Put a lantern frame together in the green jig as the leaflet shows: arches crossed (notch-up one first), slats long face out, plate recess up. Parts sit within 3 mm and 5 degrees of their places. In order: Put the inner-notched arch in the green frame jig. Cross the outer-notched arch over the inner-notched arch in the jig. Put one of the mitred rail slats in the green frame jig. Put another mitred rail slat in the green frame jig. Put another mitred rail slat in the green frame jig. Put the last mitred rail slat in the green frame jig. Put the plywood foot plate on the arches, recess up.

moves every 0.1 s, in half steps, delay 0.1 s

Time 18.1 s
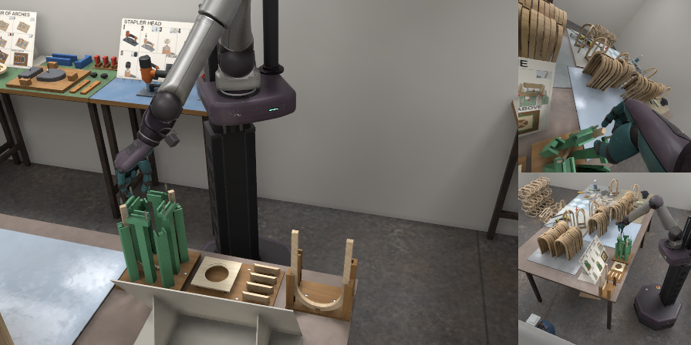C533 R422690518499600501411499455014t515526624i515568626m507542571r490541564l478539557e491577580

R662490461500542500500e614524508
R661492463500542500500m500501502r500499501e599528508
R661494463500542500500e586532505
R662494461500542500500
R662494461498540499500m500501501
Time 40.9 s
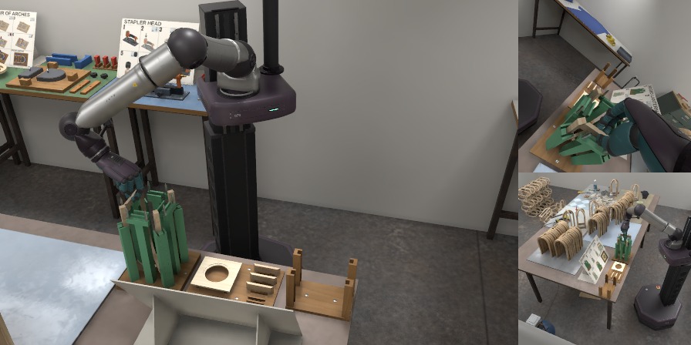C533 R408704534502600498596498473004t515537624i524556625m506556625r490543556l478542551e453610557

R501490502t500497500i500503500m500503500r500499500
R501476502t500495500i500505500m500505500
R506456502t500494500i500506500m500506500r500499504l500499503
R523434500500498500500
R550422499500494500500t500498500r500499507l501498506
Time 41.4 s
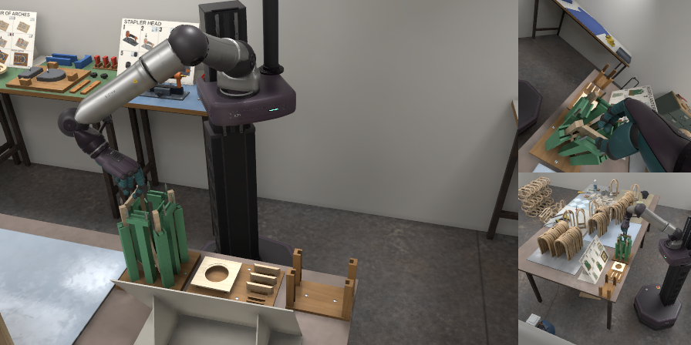C533 R409699534502600498596498473017t514530625i524563625m506563626r490541559l478541553e455607558

R595436495500478500500l501499503
R633458493498460499500r500500504
R658480489500442500500r500500502l500500502
R669492490499430502500r500500502l500499502
R670502490499422502500l500500502e622480508
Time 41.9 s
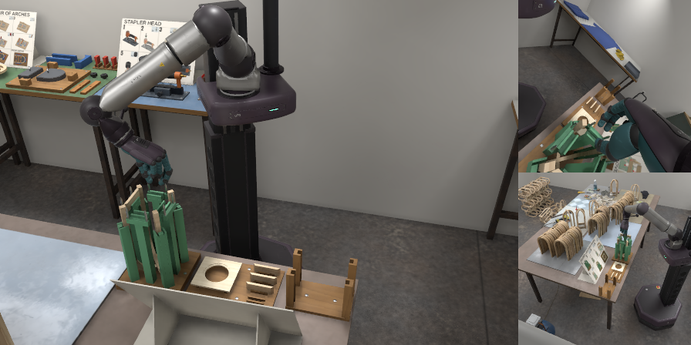C533 R434690532502600498600498500019t515530625i524563625m506564626r490540565l478539558e474596561

R669514490499418502500l500500502
R665534489500418500500
R659554487500418500500
R646578488500418500500
R636596487499418502500
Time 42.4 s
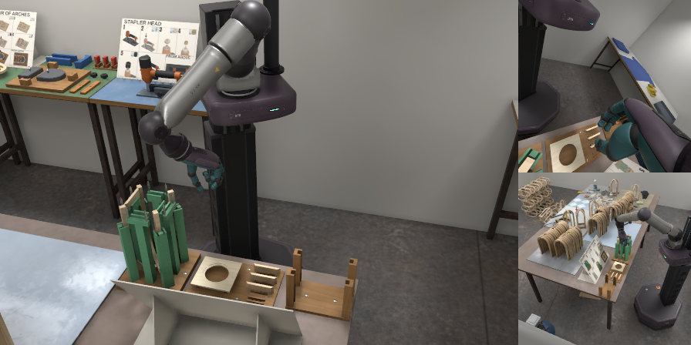C533 R464696530502600499587499549019t515530625i524563625m506564626r490540566l478539560e493596562

R627610489501420502500
R621620489499420502500
R613628489499422502500
R602634490499428502500
R583644492500446500500
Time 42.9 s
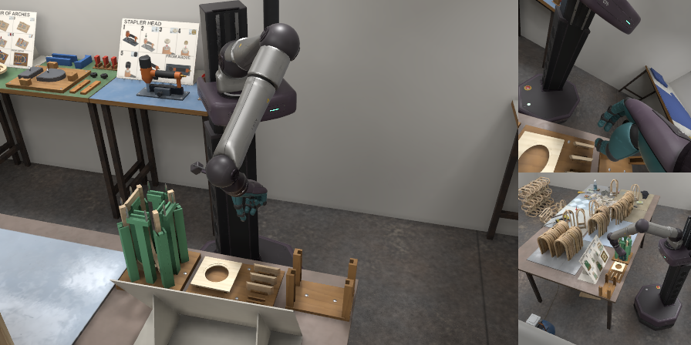C533 R489719527500600500547500588019t515530625i524563625m506564626r490540566l478539560e510609559

R564652495500464500500
R540656498
R523650500
R510628503
R503602503
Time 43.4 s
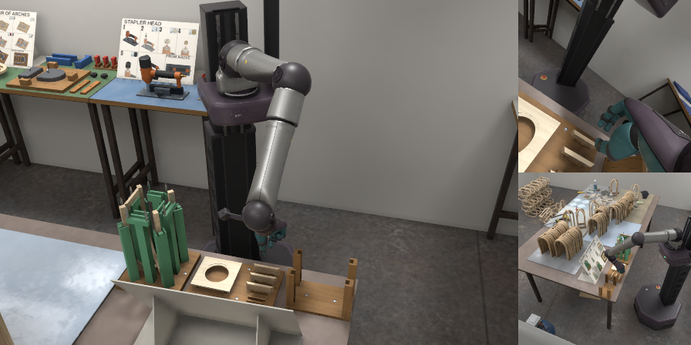C533 R500750526500600501528499596019t515530625i524563625m506564626r490540566l478539560e517632555

R499578502
R498560501
R498538501
hold
hold
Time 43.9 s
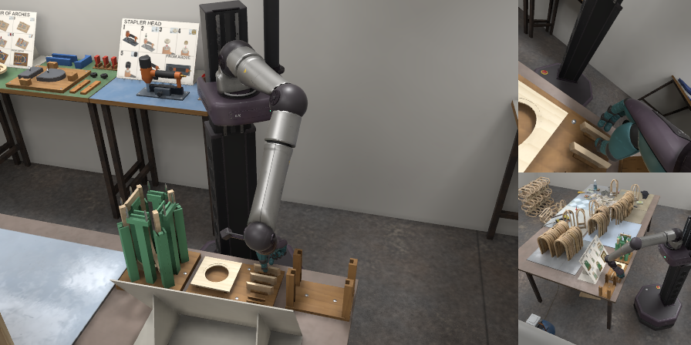C533 R500764526500600500528500596019t515530625i524563625m506564626r490540566l478539560e515646552

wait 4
R496498501
hold
hold
R496500499t500506500i500495500m500494500
R496502499
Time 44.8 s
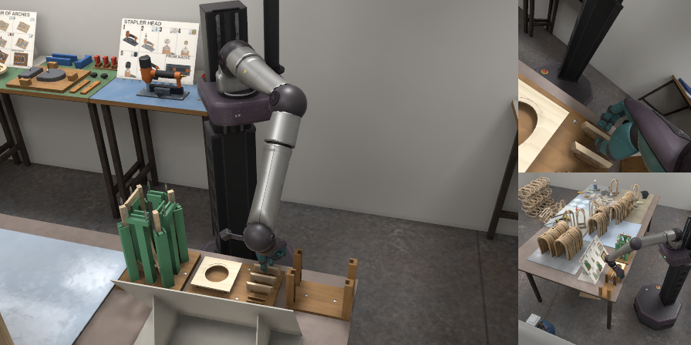C533 R499764526500600500528500596018t515530625i524563625m506563626r490540566l478539560e515647552

Rt500506500i500494500m500494500
R498502501t500505500i500494500m500494500
Rt500505500i500494500m500494500
R498496501t501502499i500499499m500498499
R498482501t501508497i499497498m500497497r500500499l501500499
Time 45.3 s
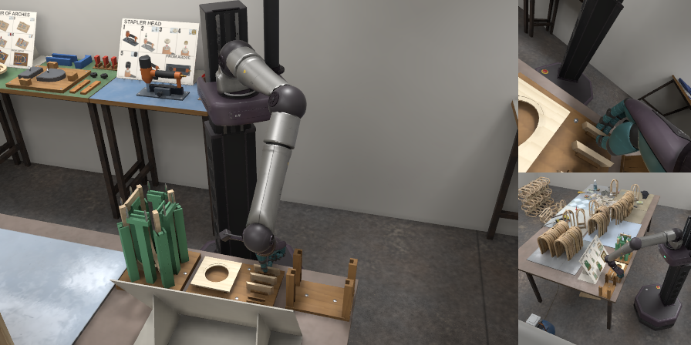C533 R499765526500600500528500596005t514536625i524556626m506556627r490540566l478539560e515647552

R498460501t502514495i498495498m500495497r500500497l501500497
R498424501t502516494i498493497m499493496
R495392503r500500497l501500497e511412511
R487366503500506500500m499492496r500500497e502390515
R474350505500516500500l501501498e493380519
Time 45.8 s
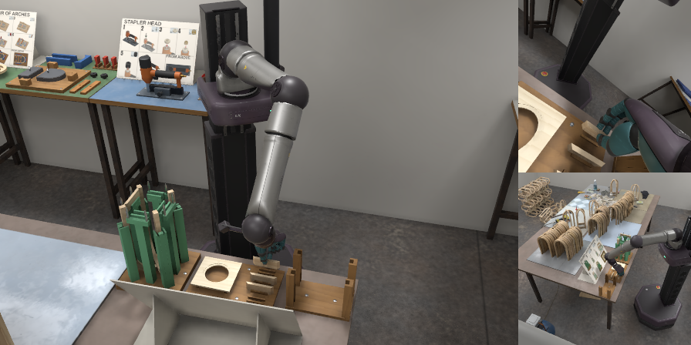C533 R499752526500600500528500596003t515538624i524556625m506556625r490540562l479539556e517634554

R457346507500536500500r500500497l500500498
R440350508501556498500
R425358511501572498500r500501497l500500498
R416364510501582496500
R412368511503584497500
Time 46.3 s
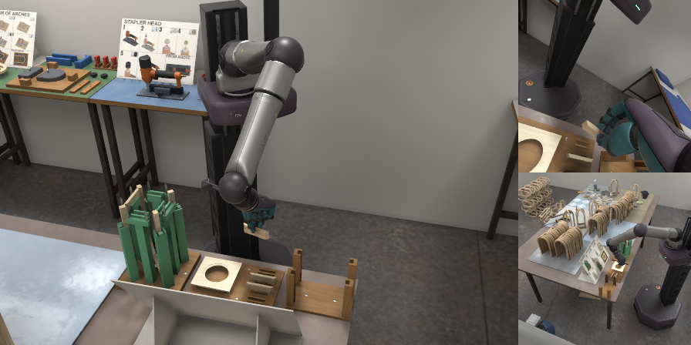C533 R489723527500600499557500582003t515538624i524556625m506556625r490541558l479539553e509610558

R409370513503586497500t501514496r500501498l500501499
R406374512502584499500
R401378512501584498500
R390392509501584498500t501514495r499501499l500501499
R376408506501584496500
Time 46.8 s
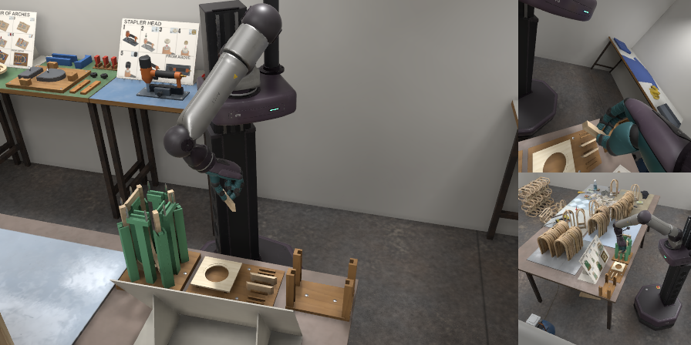C533 R470697529502600499593499536003t515538625i524556625m506556625r490542556l478541552e495593564

R363436500501584496500
R352462497501582496500
R352492495503570497500
R360514495502552499500
R395536496500530500500
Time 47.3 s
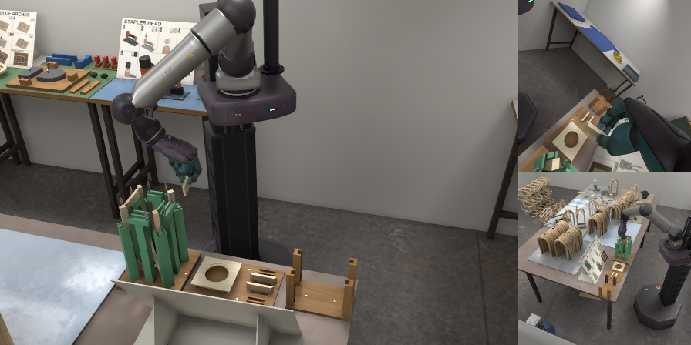C533 R442687528504600499598496482003t515538624i524556625m506556625r490542556l478541551e478593562

R434546499
R469536500
R489520501500502500500
hold
hold
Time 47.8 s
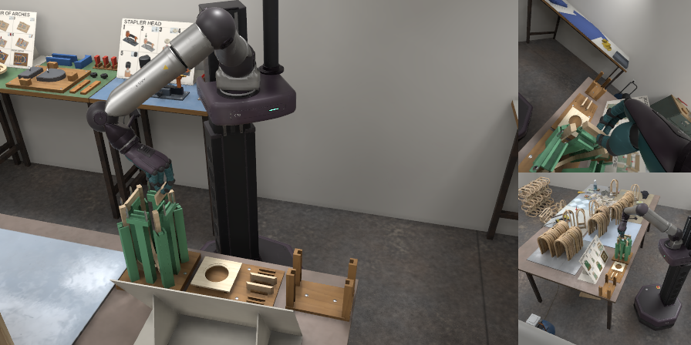C533 R431694527504600499596496472003t515538624i524556625m506556625r490542556l478541551e471599559

hold
hold
hold
hold
R503498503
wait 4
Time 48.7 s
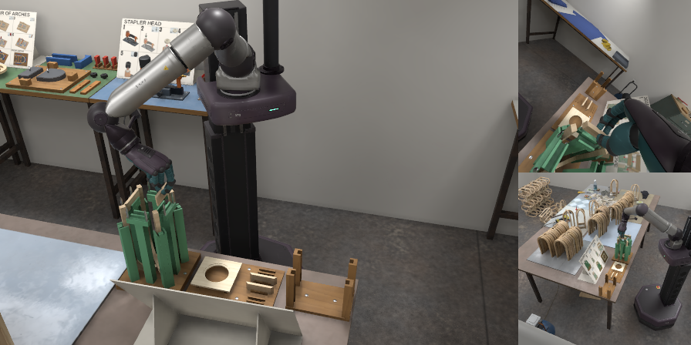C533 R431694527504600499596496472003t515538624i524556625m506556625r490542556l478541551e471599559

R501506504500498506500
R501514504503496511500
R501524504503496511500
R501528504504496509500
R497530503
R497528503
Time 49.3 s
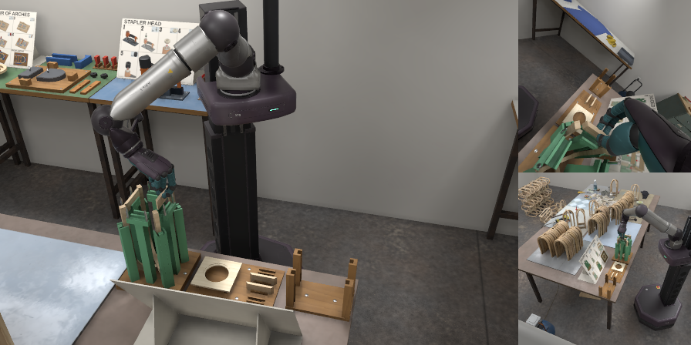C533 R431698528498600501597502475003t515538624i524556625m506556625r490542556l478541551e474601558

R497526503
R497522503
R499522504
R499520502
R501514502t500514495i499493498m500493497r500501500
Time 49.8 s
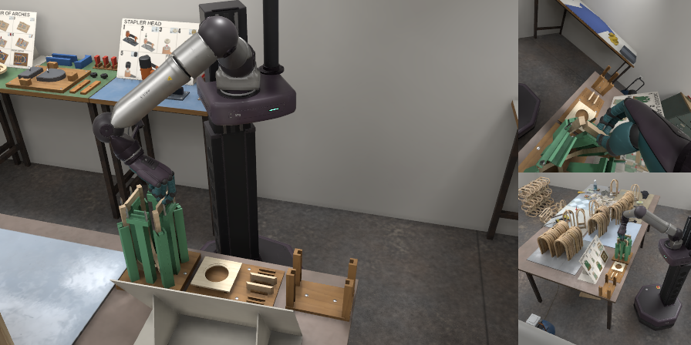C533 R431703528498600502597503475003t515538624i524556625m506556625r490542556l478541551e473603556

hold
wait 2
Rt500507498i499496499m500496499
R501498502t501500500i500501500m499500500
R499496502t500498500i500502500m500502500
R499492502t500496500i500504500m500504500
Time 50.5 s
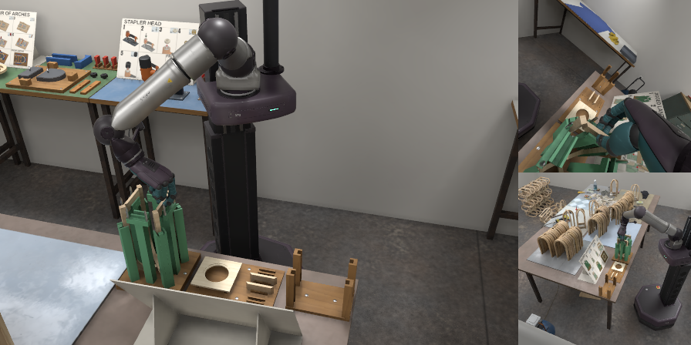C533 R431704528498600501597503475006t515536625i524557626m506557626r490543556l478541551e472604556

R499476502t500494500i500507500m500507500r500499502l500499501
R504456501i500505500r500500504l501497503
R525432501500496500500m500503500r500499504l501498505
R550420499500490500500r500497504
R590436496500468500500r500498504
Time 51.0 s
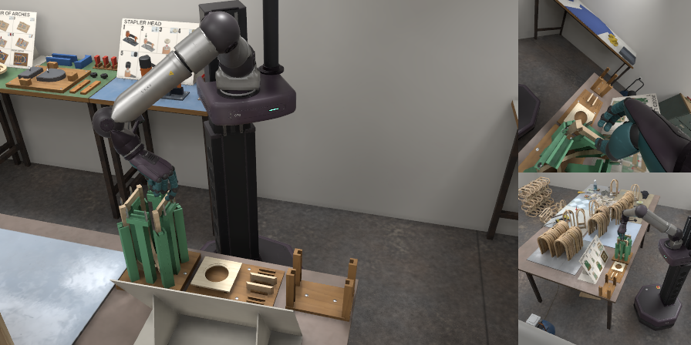C533 R433695527498600501597503476018t515530625i524563626m506564626r490541561l479539555e476598559

R622464494500446500500r500499505l500500502
R640500488500428500500r500501503
R642524487501418498500r500500502l500500502
R635548485502416499500r500500501
R625566482502414499500l501500502
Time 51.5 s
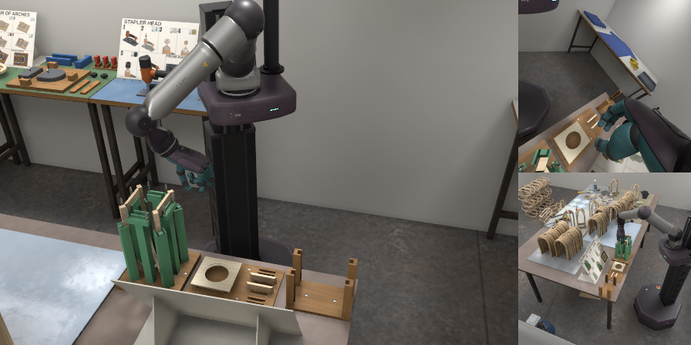C533 R459694525497600500597503522018t515530625i524563626m506564626r490540565l478539558e492596562

R615582482502414499500
R605592479501412498500
R601600480501412496500
R597606479501414496500
R593612480501414496500
